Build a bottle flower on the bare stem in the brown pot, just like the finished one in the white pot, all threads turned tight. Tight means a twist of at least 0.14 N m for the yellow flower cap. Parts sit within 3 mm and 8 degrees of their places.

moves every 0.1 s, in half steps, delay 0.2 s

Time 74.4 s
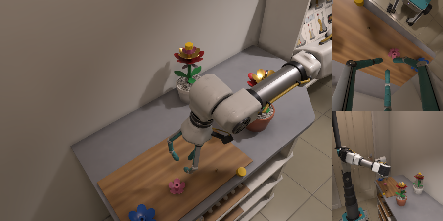C546 R497672361480598503424486436034t500477700i520512699m480511699e595594388

R481552483497500472500
R490528492499500482500
R497512496
hold
hold
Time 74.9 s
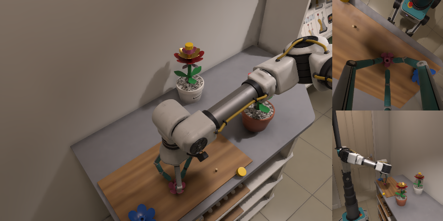C546 R492685357500600500423500437034t500477700i520512699m480511699e578597386

hold
R500514498
R500528500t500502500i499499501m502499500
R500534500t500504499i497498499m504498499
R500528498t500508498i491495498m510495498
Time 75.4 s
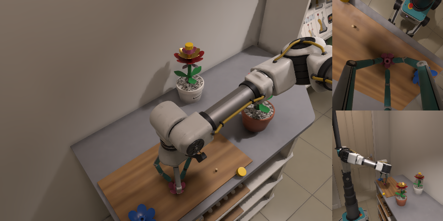C546 R492688357500600500423500437033t500477700i520512699m480511699e578598385

R500520498t500502500i497498500m502499500
R501514496t500502500i497498500m503499500
R502508498t500499501i502501501m499501501
Rt500501500i499499500m502499500
R500500498t500505499i493496498m507496498
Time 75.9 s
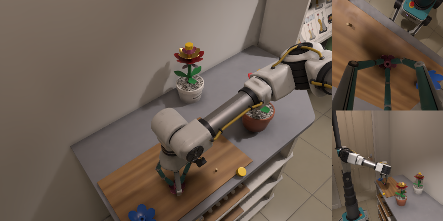C546 R492693357500600500423500436021t500483699i514509699m486508699e578601384

Rt500501500i500500501m500499500
Rt500504499i496497499m504497499
Rt500507498i491495497m509495497
Rt500509497i487493495m512494496
hold
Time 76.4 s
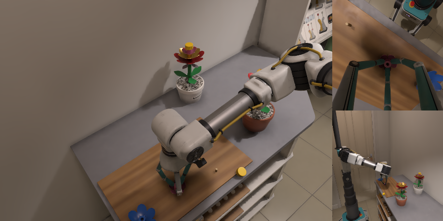C546 R492693357500600500423500437017t500485699i513507699m488507698e578601384

hold
hold
R500482498
R502462500m511495496
R507432505
R519410513
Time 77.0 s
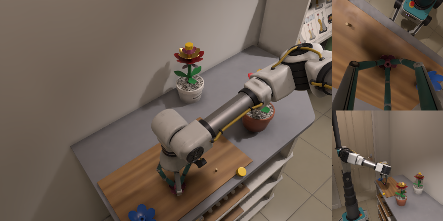C546 R492692357500600500423500437015t500486698i512508699m489506698e578600385

R535396526e549440524
R550392540e567434524
R564394551e579434520
R569396557e586440515
R576402561e593442510
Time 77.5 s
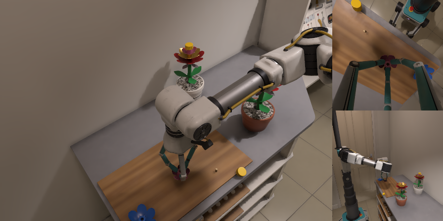C546 R499672363499600501423500437015t500486698i513508699m489507698e588588389

R578406563e594446503
R581410567e593450497
R581414567e592456492
R583418568i488492495m512496496e595458487
R586422570e590462482
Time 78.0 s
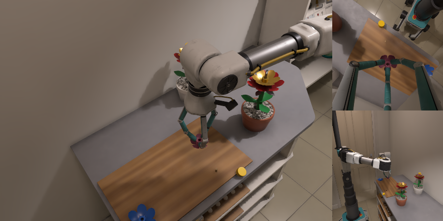C546 R515652377499600500423500437015t500486698i513508699m489507698e608577390

R588426571e589468478
R590428573e587472474
R593434575e582472473
R593436577
R595444578
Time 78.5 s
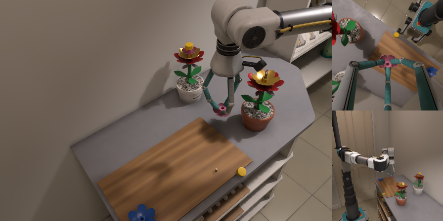C546 R534636394500600500423500437015t500486698i513507699m489507698e627569385

R598448580
R600460582
R600470582
R595488578t500507498i487494495m511495496e547494469
R588500571
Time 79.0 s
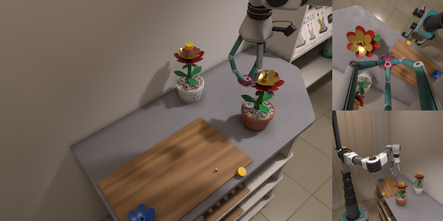C546 R555625412500600500423500437015t500486698i513507699m489507698e641567379

R569510557
R550516538
R526512520
hold
hold
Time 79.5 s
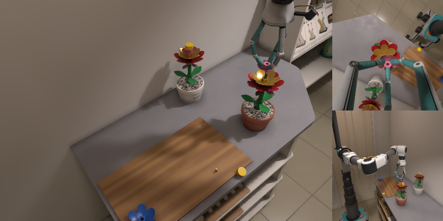C546 R571627425500600500423500437015t500486698i513508699m489507698e648567375

hold
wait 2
R500500498
R500504498
R500508498
R499508496
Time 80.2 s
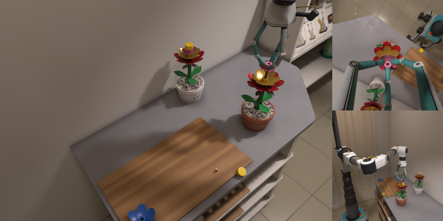C546 R572627426500600500423500437015t500486698i513508699m489507698e648567375

R499508496
R499508496
hold
hold
hold
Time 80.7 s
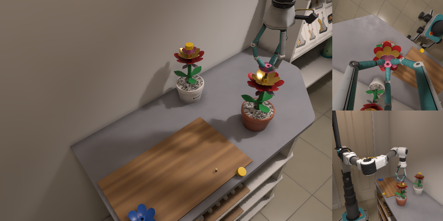C546 R572630426500600500423500437015t500486698i513508699m489507698e648567375

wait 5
R501506494t500506499i486493495
R501518494
R501526496
R500528498
R500522498
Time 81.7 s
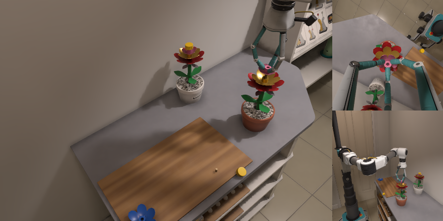C546 R572632426500600500423500437015t500485699i512507699m489507698e648568375

R499514496
R499506496
hold
hold
hold
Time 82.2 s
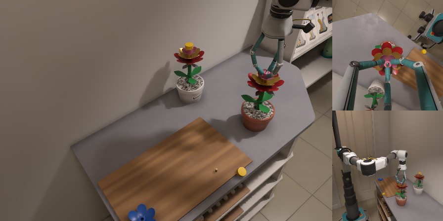C546 R572636426500600500423500437015t500485699i512507699m489507698e648568374

Rt500503499i493497497m506498498
Rt500501500i500500501m500500501
Rt500499500i501500500m499500500
Rt500498500i501501500m499501500
Rt500497500i501501499m498501499
Ri501501500
hold
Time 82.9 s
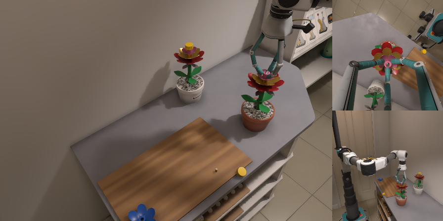C546 R572636426500600500423500437021t500482699i514509699m487508698e648568374

Rt500499500i501501500m498501500
R499494496t500495500i505502500m495503501
R499488496m495503501
R499476496i504502501m496502501
R499464496
R499456496
R502456498
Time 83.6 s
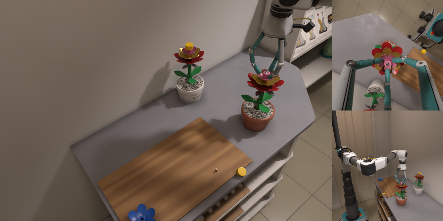C546 R572634426500600500423500437033t500477699i520511699m481511699e648568374

R500464498
hold
R499490496
hold
hold
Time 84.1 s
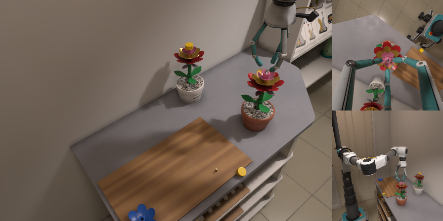C546 R572628426500600500423500437033t500477699i520512700m480511699e648567375

B496501500
B485501500
B471500500
B457500501
B448500501
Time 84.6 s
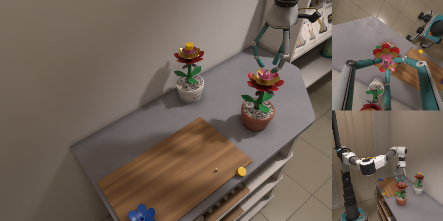C546 R576628422501600500423500437033t500477699i520512700m480511699e652567370

B443500500
B443500500
B448500501
B458500500
B472500500
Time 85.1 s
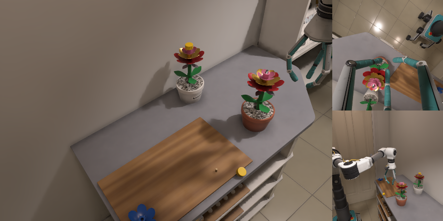C546 R596627400500600500423500436033t500477699i520512700m480511699e671567349

B487500500
hold
hold
hold
hold
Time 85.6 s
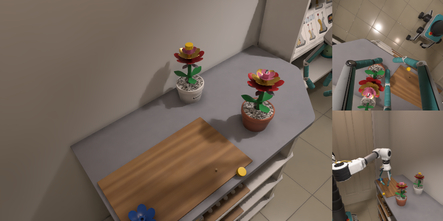C546 R600628395500600500423500436033t500477699i520512700m480511699e676567344

hold
hold
R490506488511492506500t500497500i502501500m497502500
R480512479521484515500t500494500i505503500m494503500
R472520470530478519500m495503500
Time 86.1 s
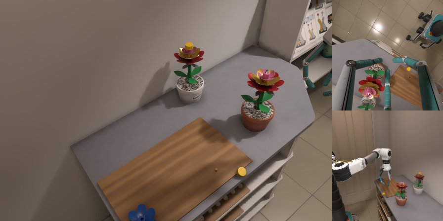C546 R600628394499600502423501436035t500476699i521512700m480512699e677567343

R468520469533476523500
R464526468532474521500
R460528469530472519500
R453534464527466515500
R446540461522462510500
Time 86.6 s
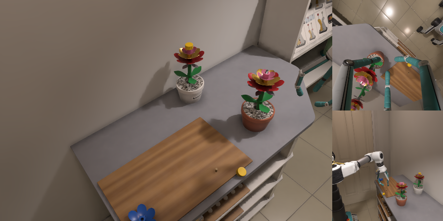C546 R592633390483596522436507424046t500471699i525515700m475514699e687568335

R440546460517458503500
R436550461509458496500
R434552461507456493500
R434554463507456493500
R438556462509456492500
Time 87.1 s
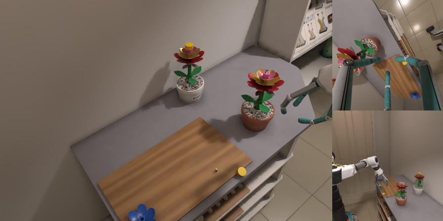C546 R579643383474593526461515409046t500471699i525515700m475514699e685570337

R439558464509456494500
R441560464511456496500
R443562466514456498500
R450558468519460503500
R458556469523464506500
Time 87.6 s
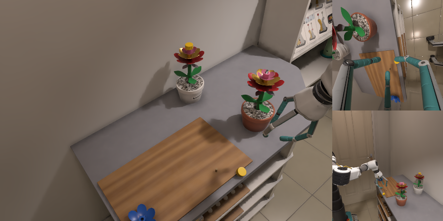C546 R565656375470592524494523403046t500471699i525515700m475514699e676575343

R464554472528468511500
R466554472531470513500e499524496
R466558472532470506500e491524504
R464562472528468499500e472532511
R465562476522468486500
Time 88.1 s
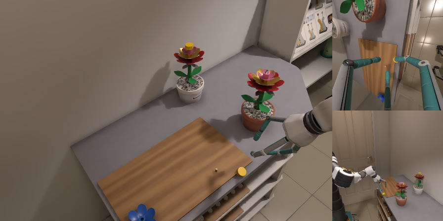C546 R556669371458585533515542411046t500471699i525515700m475514699e674581344

R468562479516470475500
R473560485510474468500
R476556488508476464500
R482550493504480465500
R489542494503482469500
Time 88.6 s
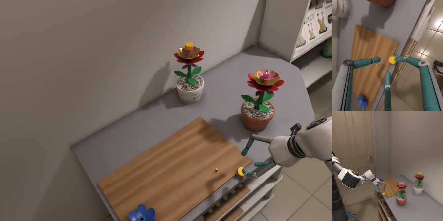C546 R550683367465587534542547422046t500471699i525515700m475514699e660589350

R495526497502488479500
hold
hold
hold
hold
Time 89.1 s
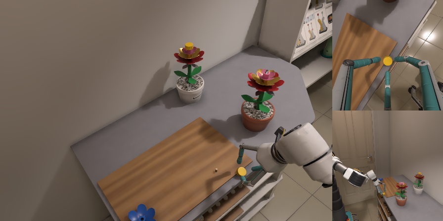C546 R550689367475591533554541427046t500471699i525515700m475514699e652591352

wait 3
R500498498
hold
hold
R496510503498500500500
R495522507t500502500i498499500m502499500
R493528507t500503500i495497499m504498499
R493526505t500507498i490494497m510494497
R495518505t500503500i498499500m502499500
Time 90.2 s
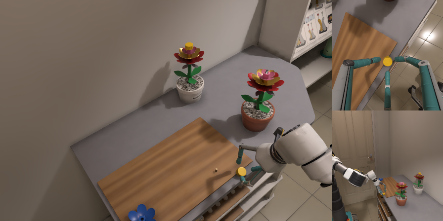C546 R549691368475591532554541427044t500472699i524514700m476514699e651592353

R496512503t500502500i497498500m502499500
R498506502t500504500i495497499m505497500
R498504500t500507498i491495497m509495498
Rt500508498i490495497m510494497
Rt500508498i489494497m511494497
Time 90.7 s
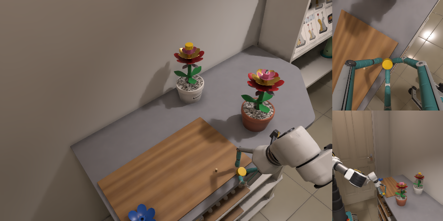C546 R548695369475591532554541427028t500478699i517509698m482510698e649594353

Rt500508498i488493496m511493496
hold
hold
Ri489494497
hold
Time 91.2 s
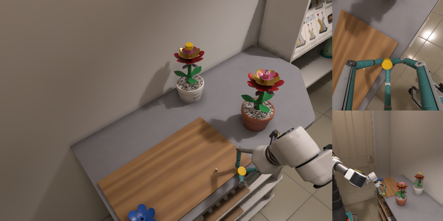C546 R548695369475591532554541427026t500480698i516509698m484510698e649594353

hold
R499482496
R500464498
R501434504498500498500
R504410511495500495500
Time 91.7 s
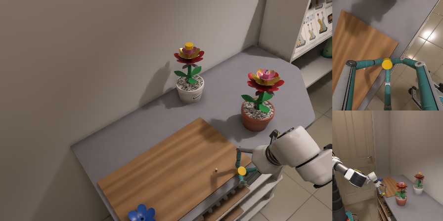C546 R548693369475591532554541427026t500480698i516509698m484510698e650593353

R511390525490498492500
R515380536488498490500
R519378547486498488500
R522378553486498488500i488495496
R523380559488498488500e513442502
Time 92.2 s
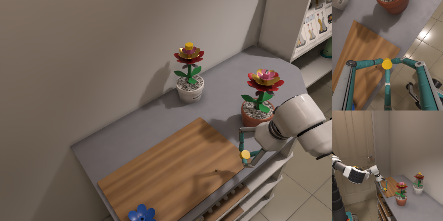C546 R550672375480594526557533425026t500480698i516509698m484510698e654582354

R526382564488498488500e505446503
R527384568488498488500e497448505
R529388570486498488500
R530390574486496488500
R530392576486496488500
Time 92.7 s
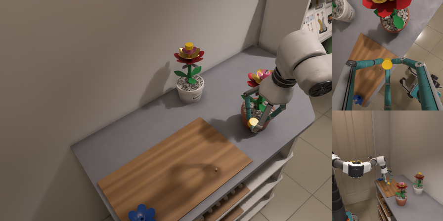C546 R557647389487598516560521423026t500480698i515509698m483510698e655570355

R533396579488498488500
R533400583488498490500
R536408589488498490500
R539416593488498490500
R539434593490498490500i489493496e433466514
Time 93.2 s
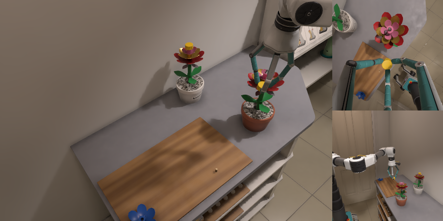C546 R564626407494600506563508423026t500480698i515509698m483510698e648563357

R539452591492498491500
R533476571
R525494550499500496500
R515502528
hold
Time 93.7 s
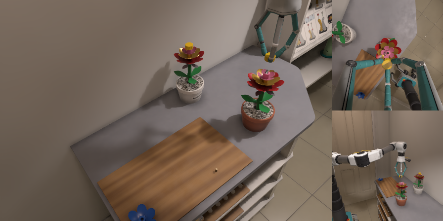C546 R572617424500600499564500423026t500480698i515509698m483510698e636558359

hold
hold
hold
R499510494
R499524494
